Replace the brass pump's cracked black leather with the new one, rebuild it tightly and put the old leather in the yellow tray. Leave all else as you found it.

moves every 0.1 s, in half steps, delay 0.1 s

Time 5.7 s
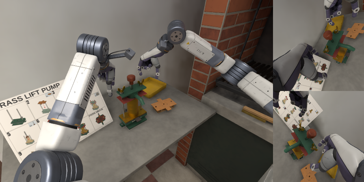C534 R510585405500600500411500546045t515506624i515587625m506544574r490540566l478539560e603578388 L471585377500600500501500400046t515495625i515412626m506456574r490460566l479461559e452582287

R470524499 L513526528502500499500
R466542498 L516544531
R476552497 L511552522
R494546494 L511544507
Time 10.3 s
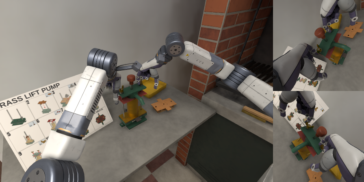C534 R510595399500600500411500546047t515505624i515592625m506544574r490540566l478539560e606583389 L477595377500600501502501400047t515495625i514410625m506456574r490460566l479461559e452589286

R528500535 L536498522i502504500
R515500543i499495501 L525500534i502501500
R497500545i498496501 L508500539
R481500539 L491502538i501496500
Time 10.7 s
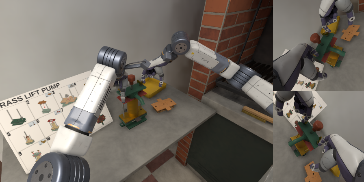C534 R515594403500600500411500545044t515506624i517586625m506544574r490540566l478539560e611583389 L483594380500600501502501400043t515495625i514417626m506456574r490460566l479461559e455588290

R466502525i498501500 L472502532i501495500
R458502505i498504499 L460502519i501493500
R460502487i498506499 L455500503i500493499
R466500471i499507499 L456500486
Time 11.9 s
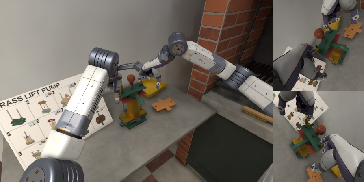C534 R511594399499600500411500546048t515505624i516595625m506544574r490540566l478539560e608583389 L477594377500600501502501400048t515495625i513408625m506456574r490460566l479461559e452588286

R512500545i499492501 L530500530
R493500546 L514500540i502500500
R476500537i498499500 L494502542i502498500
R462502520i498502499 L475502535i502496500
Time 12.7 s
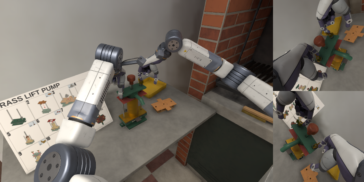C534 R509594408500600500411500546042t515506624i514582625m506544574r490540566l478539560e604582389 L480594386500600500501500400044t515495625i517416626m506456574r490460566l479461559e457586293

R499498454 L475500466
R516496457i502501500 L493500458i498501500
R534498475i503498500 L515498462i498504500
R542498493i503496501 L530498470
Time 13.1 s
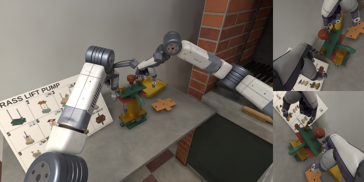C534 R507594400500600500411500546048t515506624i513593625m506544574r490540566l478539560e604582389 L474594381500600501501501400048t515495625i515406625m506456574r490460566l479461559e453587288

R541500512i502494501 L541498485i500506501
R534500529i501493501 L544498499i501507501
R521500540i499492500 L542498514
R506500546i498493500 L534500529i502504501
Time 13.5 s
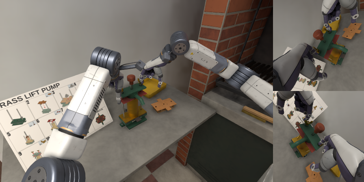C534 R514594401499600500411500546047t515506624i517592625m506544574r490540566l478539560e610583389 L479594377500600501502501400046t515495625i513411625m506456574r490460566l479461559e453588287

R488502543 L518502538i502501500
R472502532i498500500 L498504542i502498500
R460504514i498503500 L480502536
R456502495i498505500 L466502525i501494500
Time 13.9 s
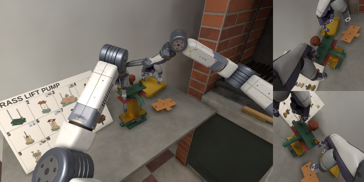C534 R513594408499600500411500546042t515506624i516582626m506544574r490540566l478539560e608582389 L484594383500600500502500400043t515495625i515418626m506456574r490460566l479461559e457587292

R463502476i499506500 L457500511i500493500e493492492
R474500462i500507500 L455502495i500493500e484494482
R488500455 L458500479i499494499
R505500455i502502500 L471500467i498498499
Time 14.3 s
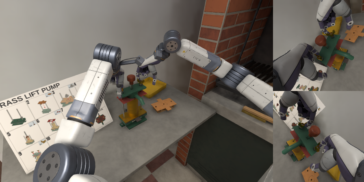C534 R507594405500600500411500546045t515506624i513588625m506544574r490540566l478539560e603582388 L477594386500600500501500400046t515495625i517411626m506456574r490460566l479461559e456586292

R522500464 L488500462
R536498481i502497500 L509500462i498504500
R542498500i502495500 L526500469i499505501
R539498517i501494500 L538498480i499507501
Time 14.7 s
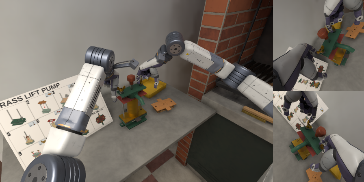C534 R510594399500600500411500546048t515506624i515594625m506544574r490540566l478539560e606582389 L474594380500600501502501400048t515495625i515406624m506456574r490460566l479461559e452587287

R529500533i500493500 L542498495i500507501
R517500543i499493500 L545500509i501507501
R501500544i498495501 L537500524i503505501
R483502539 L522502537i503502500
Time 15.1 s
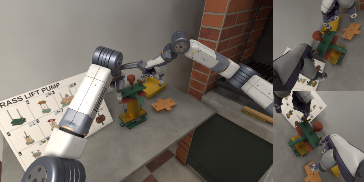C534 R514594402499600500411500545045t515506624i517588625m506544574r490540566l478539560e611583389 L480594377500600501502501400046t515495625i512412625m506456574r490460566l479461559e453588288

R470504526i498501500 L504502541
R464502507i500502500 L489504533i502497500
R471498494i500503500 L479502521i501494500
R479498487 L481500512i500496500
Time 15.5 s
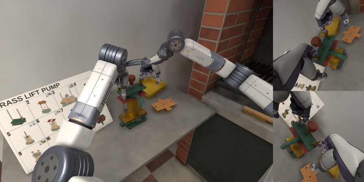C534 R512594408500600499411500546043t515505624i515585626m506544574r490540566l478539560e606582389 L483594383500600501502501400043t515495625i515418625m506456574r490460566l479461559e457586292

R487482491 L488480508
R493452498 L495452506i499499500
R495442504e476474497 L499442504
R499460502 L501460502
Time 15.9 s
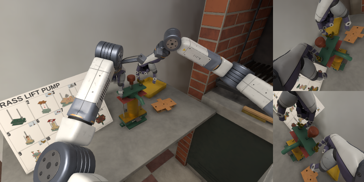C534 R508592407500600500411500546045t515505624i515588626m506544574r490540566l478539560e603580388 L480592386500600500501500400045t515495625i516413626m506456574r490460566l479461559e458584294

hold
hold
hold
hold
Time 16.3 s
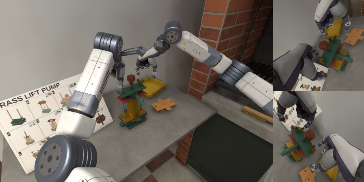C534 R507586407500600500411500546045t515505624i515588626m506544574r490540566l478539560e601578388 L480585386500600500502500400046t515495625i515412626m506456574r490460566l479461559e459581295

hold
hold
hold
R502502501
hold
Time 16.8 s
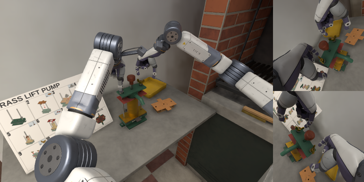C534 R507586407500600500411500546045t515505624i515588626m506544574r490540566l478539560e601578388 L480586386500600500502500400046t515495625i515412626m506456574r490460566l479461559e459581295

R502500499
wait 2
Lt500501500i501497500m500500504r500500501
Lt500507500i502491500m499497521r500502512l501502506
Lt500513500i504487500m498475543r498492537l501500525
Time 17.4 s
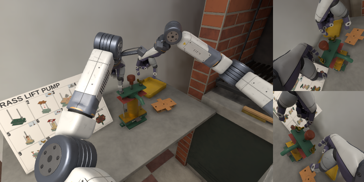C534 R508586407500600500411500546045t515505624i515588626m506544574r490540566l478539560e601578388 L480586386500600500502500400046t515495625i515411626m506457575r490460566l479461559e459581295

Lt500515498i505489499m498452543r496454553l497476545
Li504492498m499443526r496436540l491442538
Lm500467509r499446515l493442516
Lm500482500r501477499l497466497
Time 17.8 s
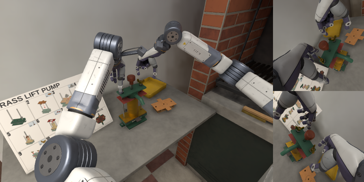C534 R508586407500600500411500546045t515505624i515588626m506544574r490540566l478539560e601578388 L480586386500600500502500400084t515509624i520399626m504422623r487435618l477450600e459581295

Lr501491498l501488495
Ll500493497
Ri500501500 Ll499493496
Rt500496500i501506500m500501511r500499505l501500501 Ll499495497
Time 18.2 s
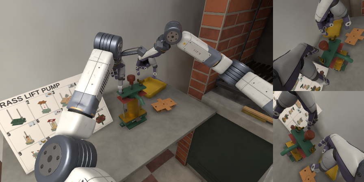C534 R508586407500600500411500546045t515505624i515588626m506544574r490540566l478539560e601578388 L480586386500600500501500400096t515512623i521399626m504394625r487394622l473401605e459581295

Rt500490501i504512500m499509532r499501525l502497513
Rt500485499i505511500m498538546r496527550l499509537
Rt500487498i505511498m498559536r497558548l493541546
Rm499551516r499557526l492565526
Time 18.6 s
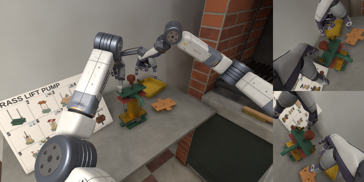C534 R508586407500600500411500546066t515495625i519599626m505555609r489543596l480536578e601578388 L480586386500600500501500400096t515512623i521399626m504394625r487393622l473399604e459581295

Rm500524501r501539504l492552504
Rm500509499r501517498l500522495
Rm500503500l501508496
Rl501505497
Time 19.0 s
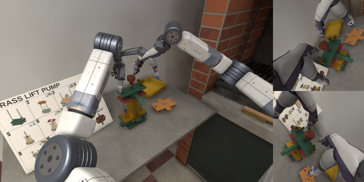C534 R508586407500600500411500546096t515488623i521605624m504604625r488604622l471600605e601578388 L480586386500600500502500400096t515512623i521399626m504394625r487393622l473399604e459581295

R504502507496502501500t500510501i500490501m500488500r500490500l500495503 L491500499501496496500t500489502i500508500m500511501r500510500l500505503
R514506519489508505500r500488500l500493504 L475504493501484489500i500509500m500513501r500512500
R523512528481514512500t500508501i500492501m500495500l500493504 L459508488502474480500t500491501i500509499m500512500r500511500
R526518532474518518500t500504501i500497501m500499500 L454514485504468474500t500495500i500501499m500504499r500504500l500503501
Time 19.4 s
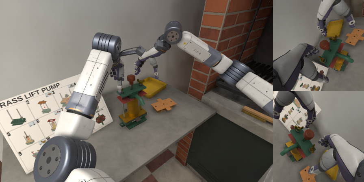C534 R508586408499600498412500547090t515494624i521599625m504599625r488600622l472600605e602578388 L479586386502600501503501400089t515506624i521404626m504400626r487400622l472401605e458581294

R524524530469520522500t500512501i500493501m500497500 L454520487507468469500t500497500i500501500m500503500r500504500
R518528526468518525500t500505500i500498500m500499500 L461528489510472464500t500497500i500503500m500501500l500503501e474544464
R512532519468516526500t500512500i500494500m500497500 L470532492511476461500t500489501i500507501m500504500e478552461
R507536515468514526500t500495499i500503499m500499500 L480536496514480458500t500496500i500501500m500501500l500501501e482560462
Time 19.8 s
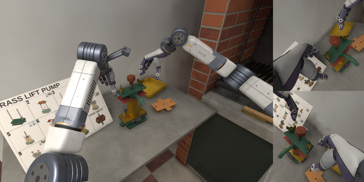C534 R512590413484597480418499558072t515505625i521591626m504594625r488594622l472594608e609585389 L471589383521597507525502403075t515499625i521409625m504409626r487408622l473406607e453588288

R503538510467512529500 L487540500514484458500t500501500i500498500e489566464
R502538508467512529500i500504500 L490542503516486457500m500499500
R502540506469512528500 L492542502516488457500m500499500
R500540506469512528500 L494544502518486457500
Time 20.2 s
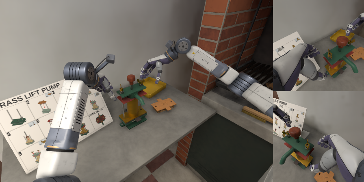C534 R513596415467588464423498564076t515502624i521593625m504593625r488594622l472594608e615594388 L469595383542589518536502407070t515495625i521410626m504410625r487409622l472407608e451600281

R499542504469512528500 L494544502518486457500
R499546502469514528500 L496546501518488457500
R498552501471516528500 L499546504520488456500
R496558499471516528500 L504548505521488458500
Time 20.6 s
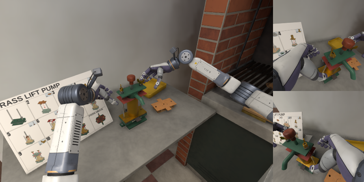C534 R512603415447569450430498571077t515501624i521594626m504593625r488594622l472594608e621605385 L469603384565568534545502411072t515497625i521410626m504409625r487409622l472407608e452614274

R492568494475518529500 L506548506521488458500
R486582490477522528500 L508550506523488459500
R483588484481526527500 L513550509525490459500
R476586478482524524500 L521548513526490461500
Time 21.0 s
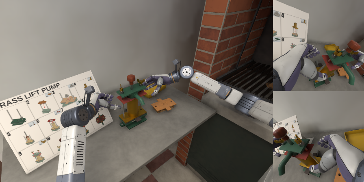C534 R510615414430549448440499580077t515501624i521594626m504593625r488594622l472594608e627617380 L470611386577543548552501415072t515497625i521410626m504409625r487409622l472407608e458628269

R468570470487520521500 L531544520522490464500
R456546465491514513500 L542538529518492471500
R448524461496508507500 L553526536513494479500
R445508463 L559512541
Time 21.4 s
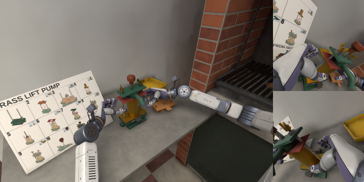C534 R504628410418534454451500587077t515501624i521594626m504593625r488594622l472594608e628628373 L475619390581516557558501418072t515497625i521410626m504409625r487409622l472407608e469641267

R450504465 L555504537
R457500469 L548500533
R471498480 L534500523500500500500
R484498490
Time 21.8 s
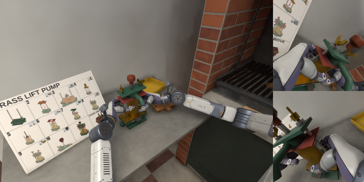C534 R494629403417532455452500588077t515501624i521594626m504593625r488594622l472594608e621630373 L485620397580511558559500419072t515497625i521410626m504409625r487409622l472407608e475643272

R495500497
L500500500
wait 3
Rt500507500i500496500m500495500r500495500l500495502 Lt500497500i500504500m500505500r500504500l500504501
hold
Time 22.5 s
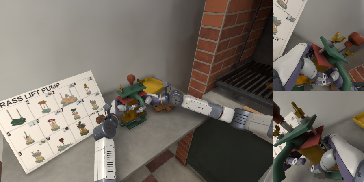C534 R492629402417533455452500588077t515501624i521594626m504593625r488594622l472594608e620631373 L488620399580511558559500419072t515497625i521410626m504409625r487409622l472407608e476643274

Rt500506500i500496500m500495500r500495500l500495501 Li500504500m500505500r500505500l500507501
Rt500506500i500496500m500495500r500495500l500496500 Lt500498500i500504500m500505500r500505500l500506500
Rt500505500i500496500m500495500r500495500l500497500 Lt500497500i500504500m500505500r500505500l500505500
Rt500505500i500496500m500495500r500495500l500496500 Li500504500m500505500r500505500l500504500
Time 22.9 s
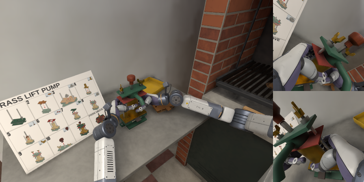C534 R492629402417533455452500588066t515507624i521589626m504588625r488589622l472587610e620631373 L488620399580511558559500419065t515494625i521414626m504415625r487414622l473414609e476643274

Rt500504500i500496500m500495500r500495500l500496500 Lt500497500i500505500m500505500r500505500l500505500
Rt500499500i500496500m500495500r500495500l500496500 Lt500497500i500505500m500501500r500505500l500505500
Ri500496500m500501500r500495500l500496500 Lt500497500i500499500r500505500l500505500
Ri500495500m500501500r499495500l500496500 Lt500501500i500500499m500501500r500500499l500501500
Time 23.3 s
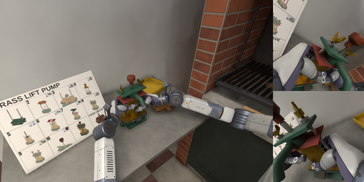C534 R492629402417533455452500588057t515511624i521583626m504582625r488581622l472581609e620631373 L488620399580511558559500419056t515491625i521419626m504419626r487420622l473422609e476643274

Rt500501500i500501500m500499500l500499500 Lt500486499i500508499m500506499r500502499
Rt501516499i500493499m500495499 Lt502469494i500517498m500510498r500504499
Rt502533494i499484498m500490498r501496499 Lt503456487i499524495m500514496r500506499
Rt503545487i499476496m500487497r501493499
Lt504456486i499527494m500517496r501507499l500504500
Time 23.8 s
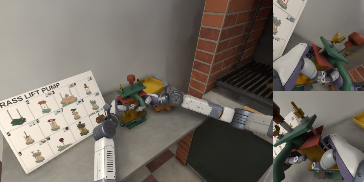C534 R492629402417533455452500588053t515513624i521581625m504581625r487578622l472579609e620631373 L488620399580511558559500419052t515487625i521420625m504420625r487421621l472423609e476643274

Rt504544486i500474495m500485497l500497500 Lt504457486
Lm501517496
hold
Rr500493499
hold
R498494499 L502494499e493496498
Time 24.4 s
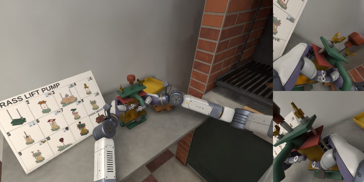C534 R492629402417533455452500588052t515514624i522581626m504581625r487577622l472576609e620630373 L488620399580511558559501419051t515487624i520421625m504420626r488421621l472427609e476643274

R499488498 L502488499
R499482498 L502482499
R499476498 L502476499
R499470498 L501472498
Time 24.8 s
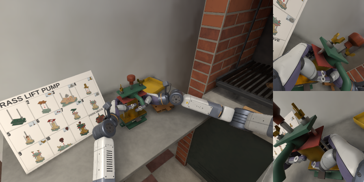C534 R492629402418533454452500588052t514514624i521581626m503581625r487577622l472576609e620630373 L488619399580511558559500419051t514487624i520421625m504421626r488421621l472427609e475643274

R501466496 L503468497
Lt508455486i501524495m501515496r500506500
Rt508544486i499475495 L501476498
R501486498501500502500 L501484498
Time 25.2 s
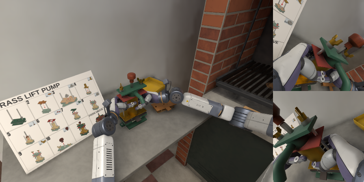C534 R492626402417533455452501588052t513514624i521581626m503581626r487577622l472576609e620629374 L488616399580511558559500419052t512488624i520422625m504421626r487422621l472427609e474642274

hold
hold
R501478496 L503476495
R499464496 L501464496503498497500
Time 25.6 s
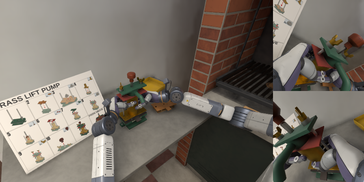C534 R492625402417533454452501588052t513513624i520581626m503581626r487577622l472576609e620629374 L488616399580511558559500419051t513488624i520421625m504421626r487422622l472427609e474642274

R499448496 L501448496t509455486r500507499
R501440498502498499500 L503442495
R501434498 L503434497
R501430498 L503432497
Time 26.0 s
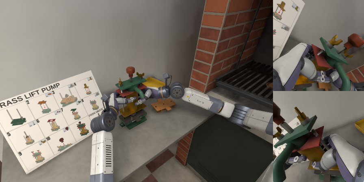C534 R492619402418533454451500587052t513513624i520581626m503581626r487577622l472576609e619627376 L487609399580510559560500420051t512488624i520421625m504421626r487422622l472427609e473640276

R501426498 L503426497t510455486i500525494
R501420498e485480513 L503420495
R501408498501502502500e482474516 L503408495
R501398496 L503398495
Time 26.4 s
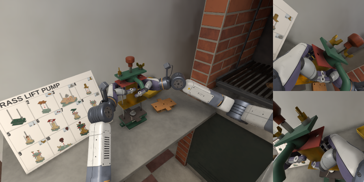C534 R492607402418534454451500587052t514513624i520580626m503580626r487576622l472576609e617622378 L487597399580510559560500420051t513488624i520421625m504421625r486422622l472427609e471635279

R501388496t508545485 L503388495
R501386496 L503388495
R501394498 L503396495
R501404498 L503406495t511455485e475440522
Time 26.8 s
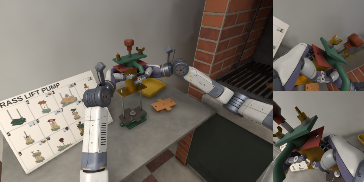C534 R492586402418534454451500587052t514513624i520580626m503580626r487576622l472576609e613614382 L487576399580510559559500419051t513488624i520421625m504421625r486422622l472427609e468627285

R500416494 L502418493e475444514
R496428489500500500500 L498430486
R485446471500498500500 L486448467500496500500
R473466452500496500500 L473468447500494500500
